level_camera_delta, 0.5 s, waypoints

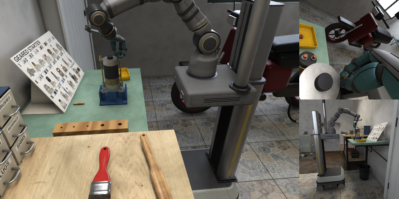R -137 336 907, 0 100 0, 65 0 76, 1, tips 11 33 104, 20 46 105, 5 48 105. Base. Camera 1379, 0 53 85, 100 0 0

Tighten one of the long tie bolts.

R501500501499548500504t500497500i500502500m500503500 B500500500
